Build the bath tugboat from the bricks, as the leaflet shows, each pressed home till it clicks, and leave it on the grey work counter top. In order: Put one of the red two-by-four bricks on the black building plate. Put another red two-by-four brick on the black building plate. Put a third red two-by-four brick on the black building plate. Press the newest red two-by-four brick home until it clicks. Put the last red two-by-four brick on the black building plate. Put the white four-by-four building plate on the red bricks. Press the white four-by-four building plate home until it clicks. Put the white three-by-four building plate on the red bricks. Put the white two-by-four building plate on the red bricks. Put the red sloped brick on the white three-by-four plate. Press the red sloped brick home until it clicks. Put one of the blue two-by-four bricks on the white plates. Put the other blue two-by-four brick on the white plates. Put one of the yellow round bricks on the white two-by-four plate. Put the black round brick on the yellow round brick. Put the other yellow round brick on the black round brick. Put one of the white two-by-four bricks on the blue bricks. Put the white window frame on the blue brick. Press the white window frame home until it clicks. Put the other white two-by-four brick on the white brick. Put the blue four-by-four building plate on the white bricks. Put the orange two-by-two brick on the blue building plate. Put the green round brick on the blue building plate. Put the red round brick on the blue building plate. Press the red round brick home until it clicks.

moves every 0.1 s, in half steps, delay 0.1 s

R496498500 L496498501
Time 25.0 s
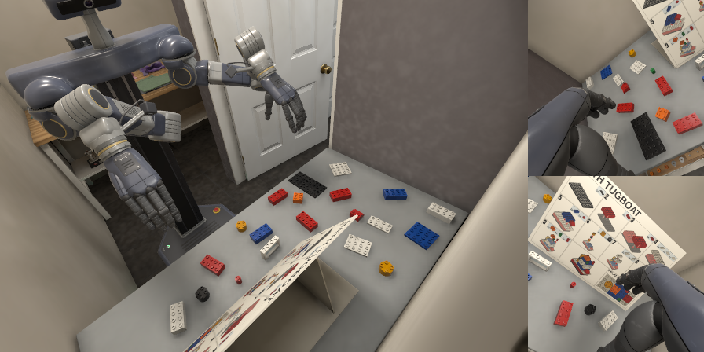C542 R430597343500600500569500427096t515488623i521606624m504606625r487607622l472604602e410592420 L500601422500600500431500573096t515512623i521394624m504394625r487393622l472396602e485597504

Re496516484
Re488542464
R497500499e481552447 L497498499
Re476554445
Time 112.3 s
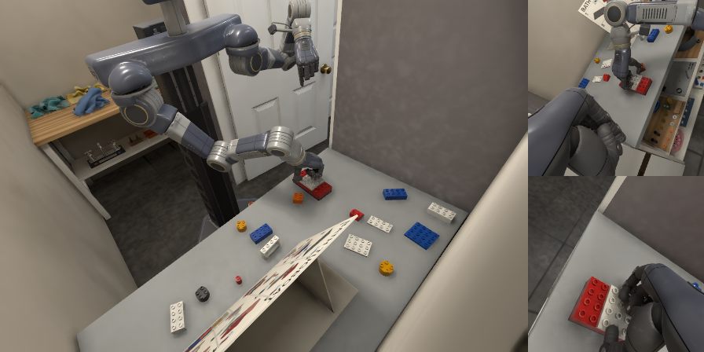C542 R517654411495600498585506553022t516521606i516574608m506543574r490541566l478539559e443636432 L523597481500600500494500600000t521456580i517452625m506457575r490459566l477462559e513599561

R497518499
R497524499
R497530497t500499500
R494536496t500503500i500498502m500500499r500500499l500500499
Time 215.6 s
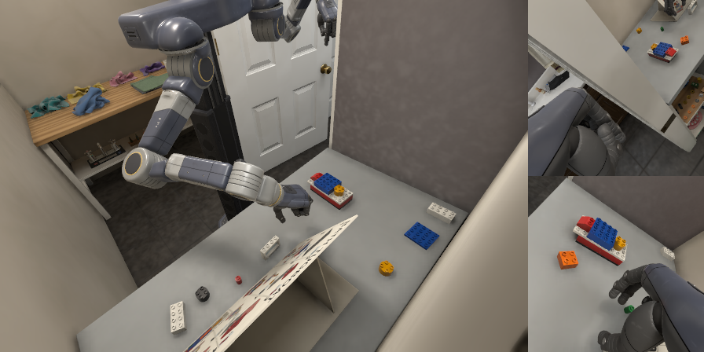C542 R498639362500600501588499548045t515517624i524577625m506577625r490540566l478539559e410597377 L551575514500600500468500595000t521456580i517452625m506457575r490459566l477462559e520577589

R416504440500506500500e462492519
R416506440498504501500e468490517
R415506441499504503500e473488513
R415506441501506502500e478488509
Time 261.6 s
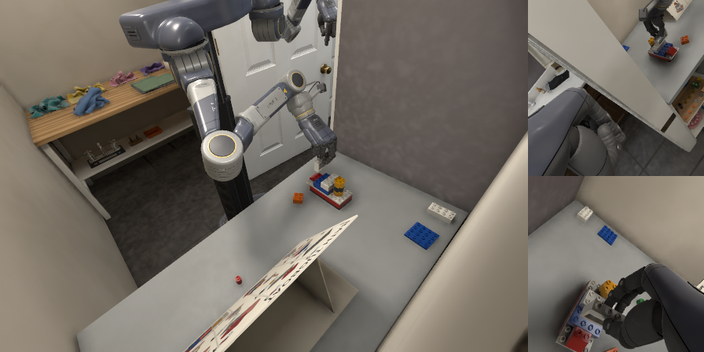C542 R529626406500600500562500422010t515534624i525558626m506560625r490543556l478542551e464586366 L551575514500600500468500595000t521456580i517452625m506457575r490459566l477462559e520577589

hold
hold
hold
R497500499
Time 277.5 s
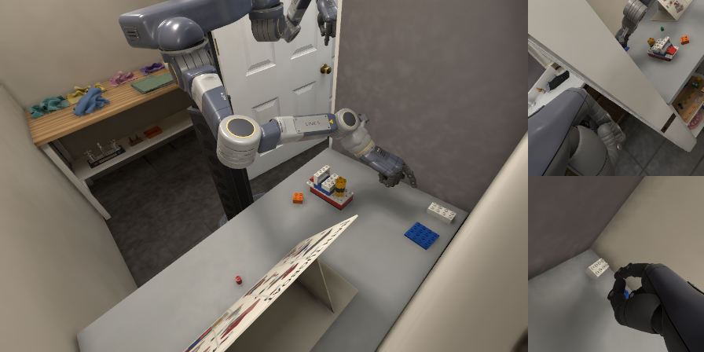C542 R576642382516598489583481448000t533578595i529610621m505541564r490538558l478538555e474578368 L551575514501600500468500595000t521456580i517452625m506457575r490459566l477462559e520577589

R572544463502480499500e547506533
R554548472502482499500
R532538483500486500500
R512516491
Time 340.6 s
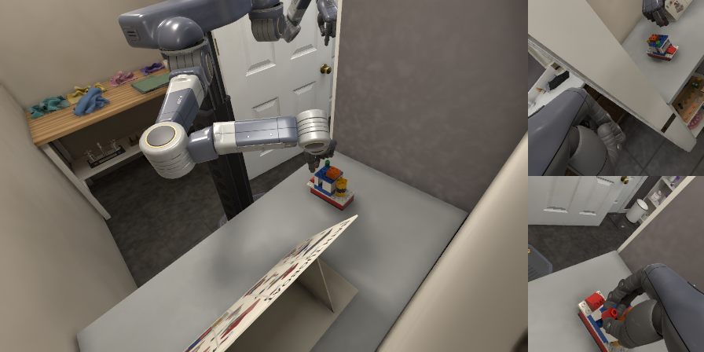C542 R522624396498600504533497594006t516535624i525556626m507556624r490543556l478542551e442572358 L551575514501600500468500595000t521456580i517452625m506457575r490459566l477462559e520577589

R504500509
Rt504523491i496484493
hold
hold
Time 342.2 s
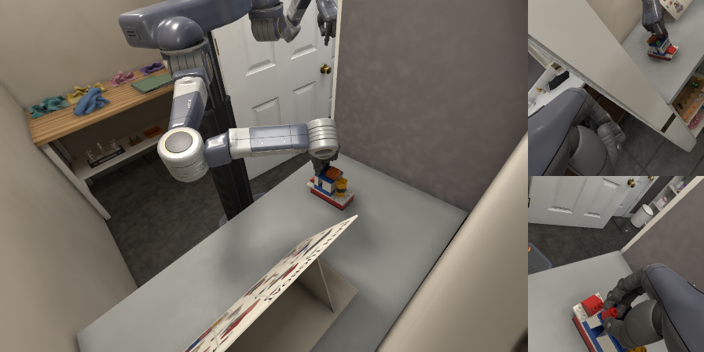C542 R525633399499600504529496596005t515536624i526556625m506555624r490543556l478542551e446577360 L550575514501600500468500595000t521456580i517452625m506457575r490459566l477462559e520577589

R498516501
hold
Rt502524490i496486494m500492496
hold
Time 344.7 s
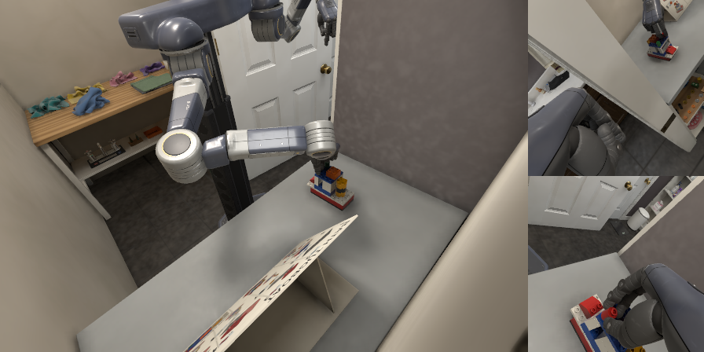C542 R525632400502600506529494596005t515535624i526557626m506555624r490543556l478542551e445578360 L550575514501600500468500595000t521456580i517452625m506457575r490459566l477462559e520577589

R498512501t503518493i496488495
R498512501t503520493i496487495m499492496
Rt503522491i495486494m499491495
Rt504524490i496485494
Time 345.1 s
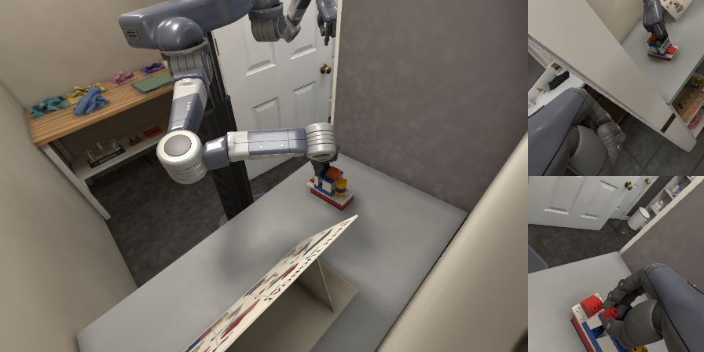C542 R525634400502600506529494596005t515535624i525557626m506554624r490543556l478542551e445579360 L550575514501600500468500595000t521456580i517452625m506457575r490459566l477462559e520577589

hold
Ri496485494
Rt505527488i494483492m500490495
R496504501t506534483i494478490m500487493
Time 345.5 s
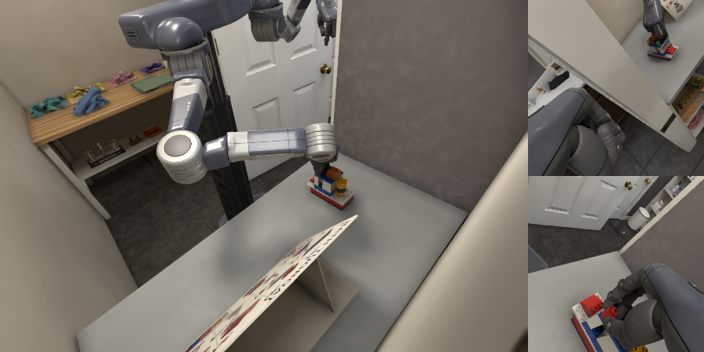C542 R525634400502600506529494596004t515536624i526557626m505553623r490543556l478542551e445579360 L551575514501600500468500595000t521456580i517452625m506457575r490459566l477462559e520577589

R498500501t504527488i496482493m500490495
Rt500509497i500492498m501498499
Rt499497500i502498499m502507502
Rt499496500i501499499m500508502
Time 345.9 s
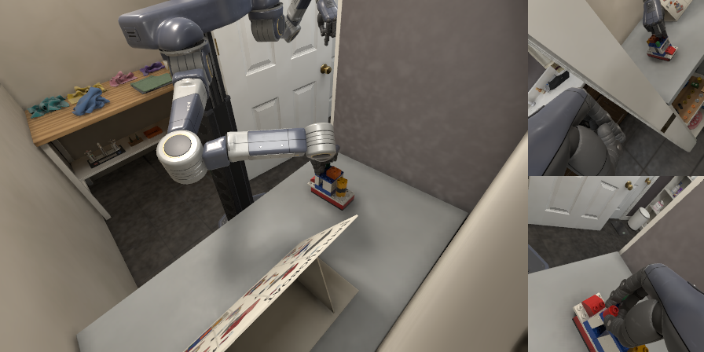C542 R525634400502600506529494596001t517538623i523561627m505547620r490543556l478542551e445579360 L551575514501600500468500595000t521456580i517452625m506457575r490459566l477462559e520577589

Rt499495500i500501499m500508502
R496500501t499495500i500502499m500508502
Rt499494501i499506499m501513503r500498504l500498503
Ri499506499m501513503r500499503l501497504
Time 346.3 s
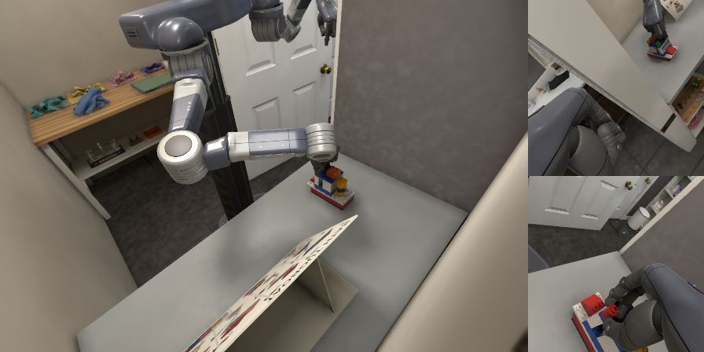C542 R525634400502600506529494596013t515532623i525563626m505557622r490543556l478542551e445579360 L551575514501600500468500595000t521456580i517452625m506457575r490459566l477462559e520577589

Ri499503500m501508503r500498507l500499504
Ri500499500m501502501r500499504l501500502
R498496501t500499500m500499500l500500502e501490497
R498484501r500500502
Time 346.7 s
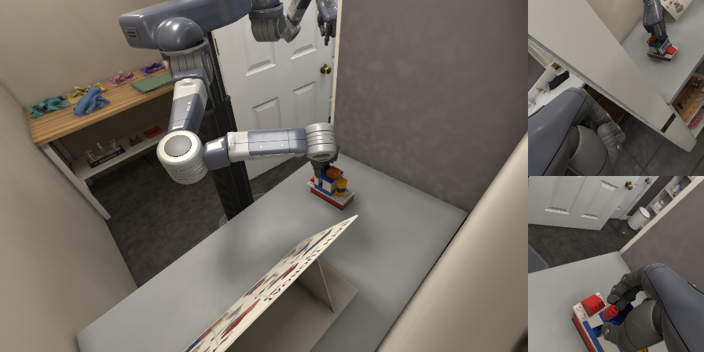C542 R525634400502600506529494596023t515528624i524567626m506567625r490541562l478540555e445578360 L551575514501600500468500595000t521456580i517452625m506457575r490459566l477462559e520577589

R498474501r500500502l500500502
R496482501r500500502
Rr500500502l501500502
R498498501
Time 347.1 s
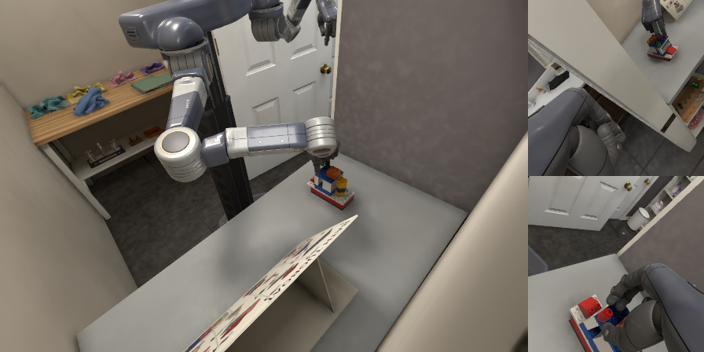C542 R525630400502600506529494596023t515528624i524566626m506566625r490541564l478540557e444576359 L551575514501600500468500595000t521456580i517452625m506457575r490459566l477462559e520577589

Rr500499501
R497498499l500499501
R493490494
R487482490
R482488488
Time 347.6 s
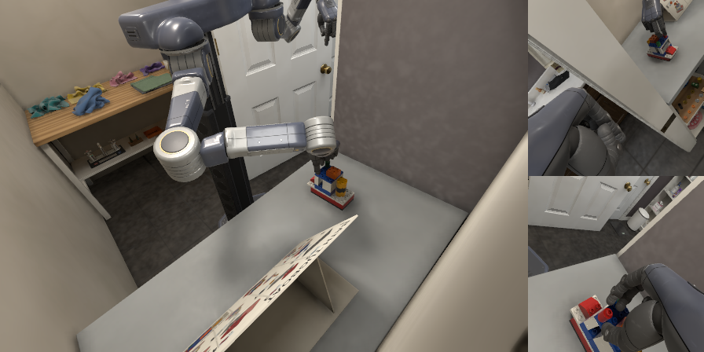C542 R524629399502600506529494596023t515528624i524566626m506566625r490540566l478539559e443575359 L551575514500600500468500595000t521456580i517452625m506457575r490459566l477462559e520577589

R480498487
R486506491
R495510498
R498510501
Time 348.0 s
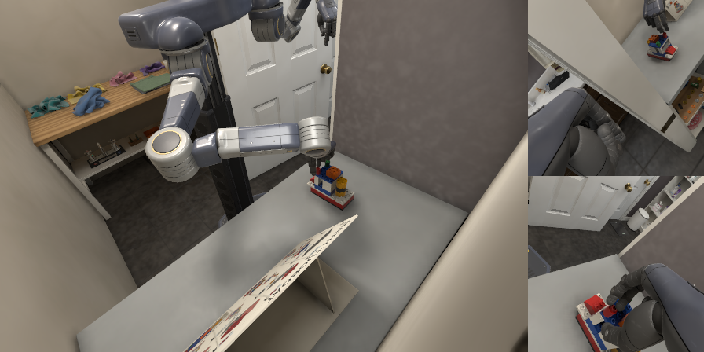C542 R521628397502600506529494596023t515528624i524566626m506566625r490540566l478539559e440576359 L550575514501600500468500595000t521456580i517452625m506457575r490459566l477462559e520577589

R500508500
R499508498
R499510498
Rm501502502
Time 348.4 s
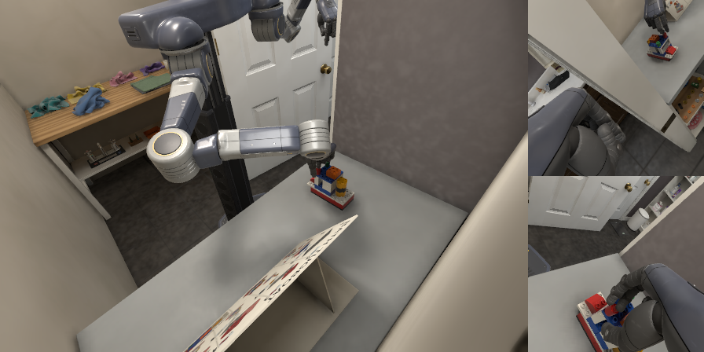C542 R522630397502600506529493596022t515528624i524566626m506564624r490540566l478539559e441577359 L551575514501600500468500595000t521456580i517452625m506457575r490459566l477462559e520577589

hold
R499508496m501503503
Rm500504503
Rm500504503
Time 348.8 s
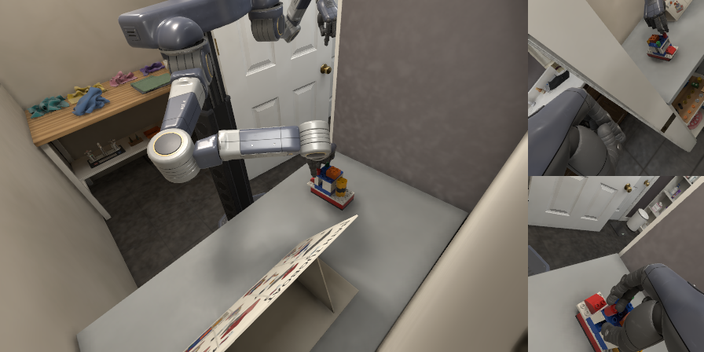C542 R522630397502600507529493596022t515528624i524566626m507564624r490540566l478539559e441577359 L551575514501600500468500595000t521456580i517452625m506457575r490459566l477462559e520577589

R497512499m500504503e504496499
Rm500504504
Rm500505504
hold
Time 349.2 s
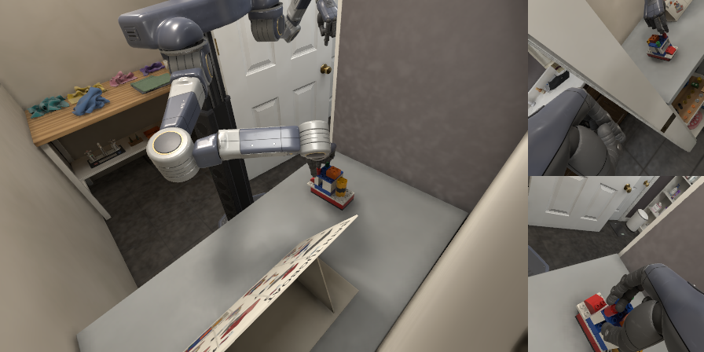C542 R522630397503600507529493595022t515528624i524566626m506564624r490540566l478539559e441576359 L550575514501600500468500595000t521456580i517452625m506457575r490459566l477462559e520577589

R499514496m500506504
Rm500507504
hold
R499508496m500508504
R499504496m500508505
R499500498m500508504
R500494500
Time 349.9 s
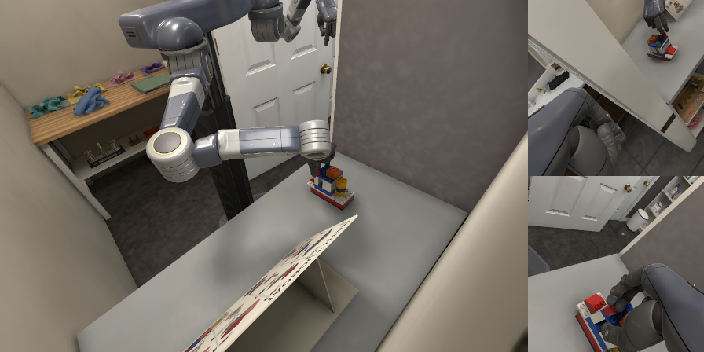C542 R522629396502600507529493596023t515528624i524566626m506565626r490540566l478539559e441576359 L551575514501600500468500595000t521456580i517452625m506457575r490459566l477462559e520577589

R499486503
R497480503
R496484501m500496498
Rm500494497
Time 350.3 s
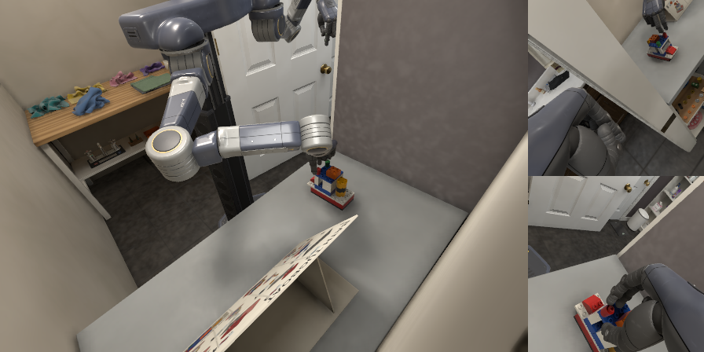C542 R522626396502600506529494596026t515528624i524566626m506572629r490540566l478539559e441575359 L551575514500600500468500595000t521456580i517452625m506457575r490459566l477462559e520577589

hold
hold
R493480503
R482462509t500495501i500505500m500504500e485478495
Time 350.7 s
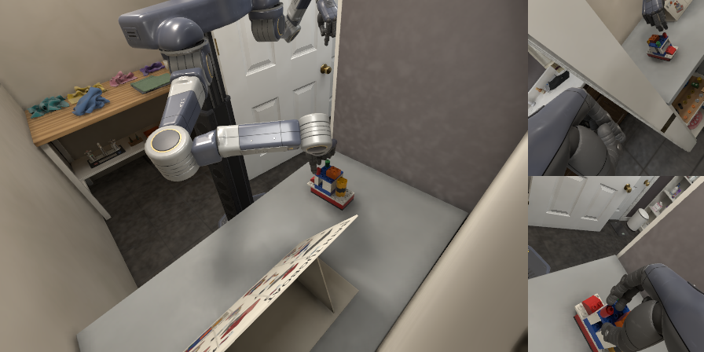C542 R522625396502600506529494596023t515528624i524566626m506566626r490540566l478539559e441574359 L551575514501600500468500595000t521456580i517452625m506457575r490459566l477462559e520577589

R462454517t500487501i500513500m500513500e468474495
R443454525t500480500i500520500m500520500e452476498
R428458530t500475500i500524500m500524500
R421468535t500474498i500525499m500525499
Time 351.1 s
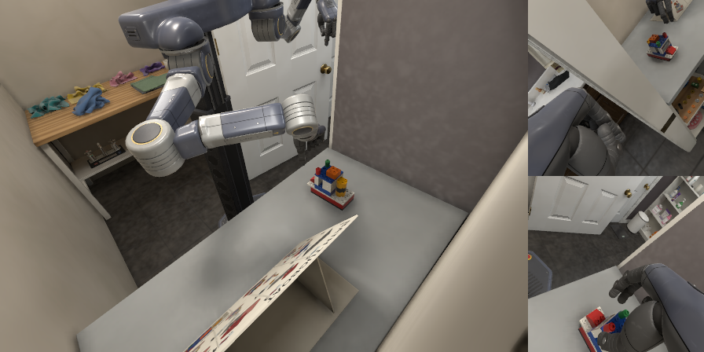C542 R510614402502600506529494596063t515508625i524587626m506587626r490540566l478539559e430569358 L551575514500600500468500595000t521456580i517452625m506457575r490459566l477462559e520577589

R420478536t500480498i500519498m500520499e430494513
R421486535e429494517
R433496531e441500519
R447504525e455504518
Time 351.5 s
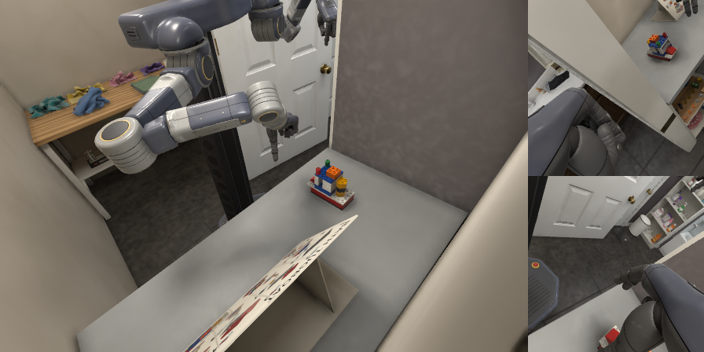C542 R495611409502600506529494596096t515488623i524605624m507606625r490540566l478539559e418568361 L551575514500600500468500595000t521456580i517452625m506457575r490459566l477462559e520577589

R471504514
R491502504
hold
R498500501
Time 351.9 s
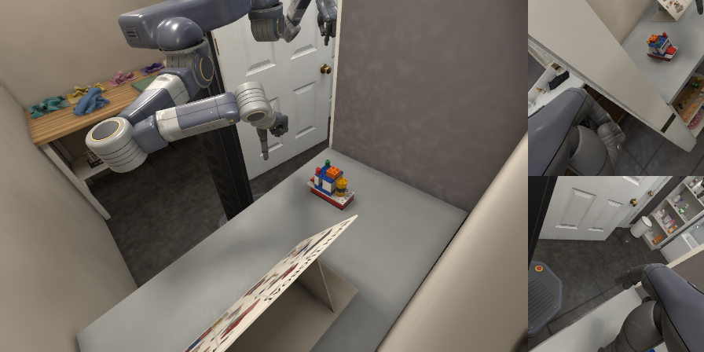C542 R490612411502600506529494596096t515488623i524605624m507606625r490540566l478539559e411569364 L551575514501600500468500595000t521456580i517452625m506457575r490459566l477462559e520577589

hold
hold
hold
hold
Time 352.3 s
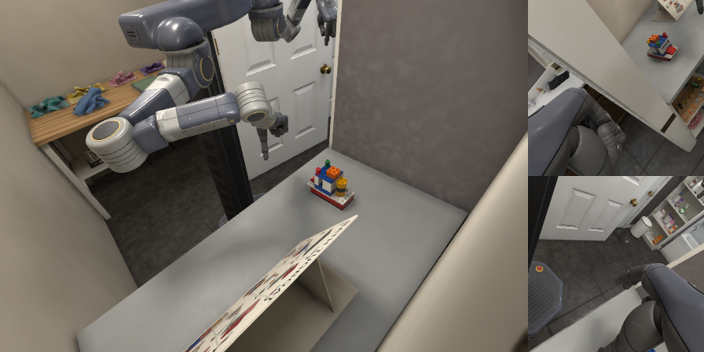C542 R490612411502600506529494596096t515488623i524605624m507606625r490540566l478539559e411569364 L551575514501600500468500595000t521456580i517452625m506457575r490459566l477462559e520577589

hold
hold
hold
hold
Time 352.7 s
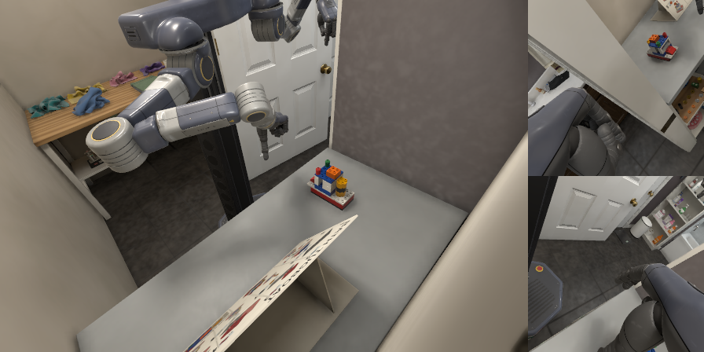C542 R490612411502600506529494596096t515488623i524605624m507606625r490540566l478539559e411569364 L551575514501600500468500595000t521456580i517452625m506457575r490459566l477462559e520577589

hold
hold
hold
hold
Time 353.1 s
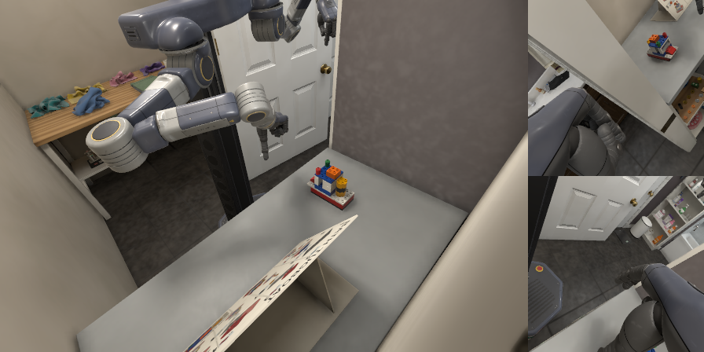C542 R490612411502600506529494596096t515488623i524605624m507606625r490540566l478539559e411569364 L551575514501600500468500595000t521456580i517452625m506457575r490459566l477462559e520577589

done
